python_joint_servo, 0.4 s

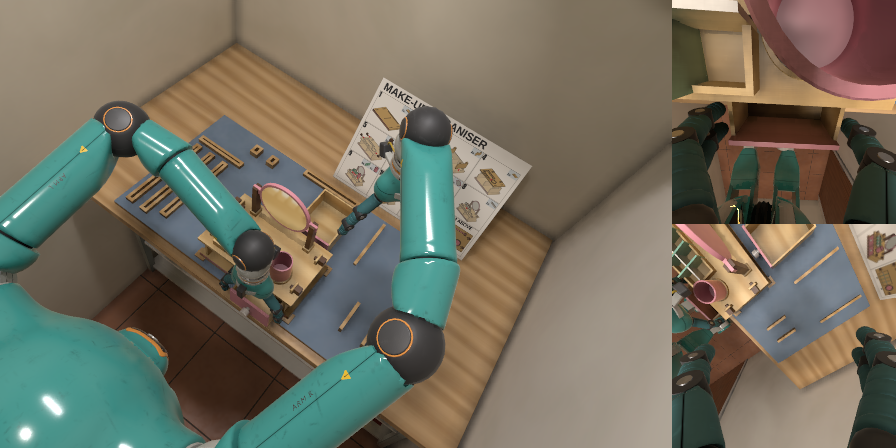R joints 144 54 -105 60 -56 100 -113, 579 -199 324, -1 -1 -100, 83 -56 0, 126, tips 0 -81 142, 12 80 143, -12 79 144. L joints 125 33 -92 106 -80 73 8, 391 -53 73, 3 0 -100, 1 -100 0, 119, tips 0 68 145, 12 -67 147, -12 -67 147. Torso joints 419. Base. Camera 81 -282 1020, 52 18 -84, 56 -81 17
right.servo_j([2.510, 0.951, -1.829, 1.055, -0.977, 1.747, -1.977])
right.gripper.move(0.126)
right.move_thumb(0.000, -0.081, 0.142)
right.move_index(0.012, 0.080, 0.143)
right.move_middle(-0.012, 0.079, 0.144)
left.servo_j([2.183, 0.569, -1.601, 1.844, -1.392, 1.266, 0.132])
left.gripper.move(0.119)
left.move_thumb(0.000, 0.068, 0.145)
left.move_index(0.012, -0.067, 0.147)
left.move_middle(-0.012, -0.067, 0.147)
torso.move(0.419)
base.move(0.000, 0.000, 0.000)

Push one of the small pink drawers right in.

right.servo_j([2.506, 0.950, -1.830, 1.055, -0.977, 1.745, -1.979])
right.move_middle(-0.012, 0.080, 0.143)
left.servo_j([2.221, 0.488, -1.592, 1.934, -1.390, 1.241, 0.303])
left.gripper.move(0.118)
left.move_thumb(0.000, 0.069, 0.145)
torso.move(0.420)
